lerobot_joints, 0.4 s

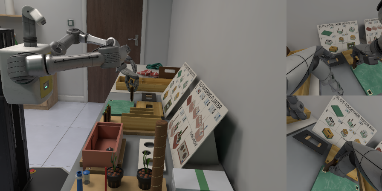R joints 100 11 -77 76 -119 89 -87, 592 186 97, 2 -1 -100, 99 -14 2, 5, tips 16 36 134, 17 66 135, 7 49 68, -11 47 60. L joints 56 102 -60 108 -58 37 -165, 548 339 184, -4 -50 -87, -100 7 0, 104, tips 9 10 133, 25 -112 135, 7 -113 135, -11 -113 131. Torso joints 570. Base. Camera 536 -1301 539, 8 95 -30, 100 -7 5
{"right_j1.pos": 100.3, "right_j2.pos": 11.4, "right_j3.pos": -76.8, "right_j4.pos": 76.1, "right_j5.pos": -119.1, "right_j6.pos": 89.3, "right_j7.pos": -86.6, "right_grip.pos": 5, "right_thumb_x.pos": 16.2, "right_thumb_y.pos": 36.2, "right_thumb_z.pos": 133.6, "right_index_x.pos": 16.7, "right_index_y.pos": 65.7, "right_index_z.pos": 135.0, "right_middle_x.pos": 7.1, "right_middle_y.pos": 48.6, "right_middle_z.pos": 68.1, "right_ring_x.pos": -11.0, "right_ring_y.pos": 47.1, "right_ring_z.pos": 59.9, "left_j1.pos": 56.0, "left_j2.pos": 102.5, "left_j3.pos": -60.1, "left_j4.pos": 108.3, "left_j5.pos": -57.5, "left_j6.pos": 37.3, "left_j7.pos": -164.5, "left_grip.pos": 100, "left_thumb_x.pos": 8.8, "left_thumb_y.pos": 10.0, "left_thumb_z.pos": 133.1, "left_index_x.pos": 24.9, "left_index_y.pos": -112.4, "left_index_z.pos": 134.9, "left_middle_x.pos": 6.5, "left_middle_y.pos": -112.6, "left_middle_z.pos": 135.3, "left_ring_x.pos": -11.3, "left_ring_y.pos": -113.2, "left_ring_z.pos": 131.3, "t1.pos": 570.3, "forward.pos": 0.0, "left.pos": 0.0, "turn_left.pos": 0.0}

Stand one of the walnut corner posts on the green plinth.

{"right_j1.pos": 99.5, "right_j2.pos": 11.5, "right_j3.pos": -77.2, "right_j4.pos": 76.7, "right_j5.pos": -119.7, "right_j6.pos": 88.1, "right_j7.pos": -86.6, "right_grip.pos": 0, "right_thumb_x.pos": 16.8, "right_thumb_y.pos": 54.3, "right_thumb_z.pos": 127.1, "right_index_x.pos": 20.1, "right_index_y.pos": 45.8, "right_index_z.pos": 127.2, "right_middle_x.pos": 7.1, "right_middle_y.pos": 48.8, "right_middle_z.pos": 68.1, "right_ring_x.pos": -11.0, "right_ring_y.pos": 46.5, "right_ring_z.pos": 60.2, "left_j1.pos": 56.0, "left_j2.pos": 102.5, "left_j3.pos": -60.1, "left_j4.pos": 108.3, "left_j5.pos": -57.5, "left_j6.pos": 37.3, "left_j7.pos": -164.5, "left_grip.pos": 100, "left_thumb_x.pos": 8.8, "left_thumb_y.pos": 9.9, "left_thumb_z.pos": 133.1, "left_index_x.pos": 24.9, "left_index_y.pos": -112.5, "left_index_z.pos": 134.8, "left_middle_x.pos": 6.5, "left_middle_y.pos": -112.6, "left_middle_z.pos": 135.3, "left_ring_x.pos": -11.3, "left_ring_y.pos": -113.3, "left_ring_z.pos": 131.3, "t1.pos": 570.3, "forward.pos": 0.0, "left.pos": 0.0, "turn_left.pos": 0.0}
